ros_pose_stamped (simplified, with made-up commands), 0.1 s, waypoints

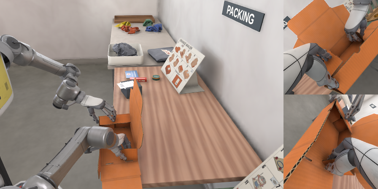R 626 -113 24, 39 -8 -92, 13 99 -3, 0, tips 17 43 134, 24 55 135, 6 55 133, -11 55 130. L 524 82 83, 33 -1 -95, -92 22 -32, 78, tips 12 -11 137, 24 -105 137, 6 -104 136, -11 -105 132. Base. Camera 635 -820 756, 8 86 -51, 100 -8 1
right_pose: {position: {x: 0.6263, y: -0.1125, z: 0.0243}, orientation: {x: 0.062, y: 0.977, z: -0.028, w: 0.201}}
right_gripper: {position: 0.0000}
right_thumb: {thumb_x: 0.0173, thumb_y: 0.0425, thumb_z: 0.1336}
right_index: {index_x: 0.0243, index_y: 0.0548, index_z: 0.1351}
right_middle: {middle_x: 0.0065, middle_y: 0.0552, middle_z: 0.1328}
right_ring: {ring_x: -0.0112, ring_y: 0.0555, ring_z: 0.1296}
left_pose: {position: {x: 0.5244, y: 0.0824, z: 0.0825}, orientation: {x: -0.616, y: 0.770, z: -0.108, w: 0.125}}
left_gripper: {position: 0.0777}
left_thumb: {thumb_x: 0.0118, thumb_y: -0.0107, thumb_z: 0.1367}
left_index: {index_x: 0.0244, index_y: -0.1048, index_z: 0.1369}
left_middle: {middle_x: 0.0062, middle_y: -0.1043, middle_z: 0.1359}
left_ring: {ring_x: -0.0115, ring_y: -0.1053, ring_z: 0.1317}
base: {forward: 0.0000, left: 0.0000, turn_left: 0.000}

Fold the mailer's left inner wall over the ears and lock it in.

right_pose: {position: {x: 0.6221, y: -0.1158, z: 0.0003}, orientation: {x: 0.062, y: 0.979, z: -0.031, w: 0.190}}
right_gripper: {position: 0.0001}
right_thumb: {thumb_x: 0.0233, thumb_y: 0.0847, thumb_z: 0.1085}
right_index: {index_x: 0.0190, index_y: 0.0300, index_z: 0.1222}
right_middle: {middle_x: 0.0057, middle_y: 0.0463, middle_z: 0.1285}
right_ring: {ring_x: -0.0111, ring_y: 0.0529, ring_z: 0.1285}
left_pose: {position: {x: 0.5311, y: 0.0809, z: 0.0803}, orientation: {x: -0.621, y: 0.765, z: -0.114, w: 0.129}}
left_gripper: {position: 0.0201}
left_thumb: {thumb_x: 0.0131, thumb_y: -0.0498, thumb_z: 0.1282}
left_index: {index_x: 0.0234, index_y: -0.0770, index_z: 0.1366}
left_middle: {middle_x: 0.0062, middle_y: -0.0915, middle_z: 0.1347}
left_ring: {ring_x: -0.0113, ring_y: -0.1023, ring_z: 0.1317}
base: {forward: -0.0001, left: 0.0001, turn_left: -0.001}
